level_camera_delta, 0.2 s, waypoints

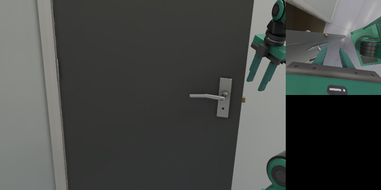R 416 279 1013, -10 94 33, 42 34 -84, 50. Camera 1496, 0 31 95, 100 -1 0

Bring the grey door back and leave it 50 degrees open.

R570490550501440503500
